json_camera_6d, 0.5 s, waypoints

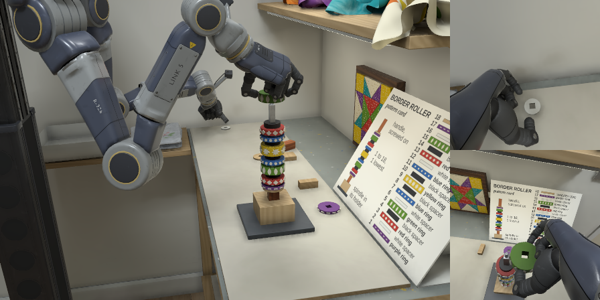R 95 -109 929, 9 66 75, 99 -1 -11, 33, tips 15 14 111, 15 79 111, 6 45 63, -10 43 56, -22 42 51. L -7 -110 1701, 48 74 47, 38 31 -87, 29, tips 16 -17 107, 16 -77 108, 7 -43 74, -10 -40 66, -22 -39 60. Base. Camera 544, -5 -93 -35
{"right": {"position": [0.095, -0.109, 0.929], "rotation": [0.061, -0.751, 0.657, 0.994, -0.012, -0.107], "gripper": 0.033, "thumb": [0.015, 0.014, 0.111], "index": [0.015, 0.079, 0.111], "middle": [0.006, 0.045, 0.063], "ring": [-0.010, 0.043, 0.056], "little": [-0.022, 0.042, 0.051]}, "left": {"position": [-0.007, -0.110, 1.701], "rotation": [0.791, -0.597, 0.133, 0.381, 0.311, -0.871], "gripper": 0.029, "thumb": [0.016, -0.017, 0.107], "index": [0.016, -0.077, 0.108], "middle": [0.007, -0.043, 0.074], "ring": [-0.010, -0.040, 0.066], "little": [-0.022, -0.039, 0.060]}, "base": [0.000, 0.000, 0.000]}

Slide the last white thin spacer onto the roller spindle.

{"right": {"position": [0.099, -0.119, 0.964], "rotation": [0.078, -0.750, 0.657, 0.993, -0.003, -0.122], "gripper": 0.018, "thumb": [0.016, 0.020, 0.110], "index": [0.016, 0.074, 0.110], "middle": [0.006, 0.045, 0.063], "ring": [-0.010, 0.043, 0.056], "little": [-0.022, 0.042, 0.051]}, "left": {"position": [0.006, -0.080, 1.730], "rotation": [0.792, -0.596, 0.133, 0.380, 0.311, -0.871], "gripper": 0.029, "thumb": [0.015, -0.018, 0.107], "index": [0.016, -0.076, 0.108], "middle": [0.007, -0.043, 0.074], "ring": [-0.010, -0.040, 0.066], "little": [-0.021, -0.039, 0.060]}, "base": [0.000, 0.000, 0.000]}
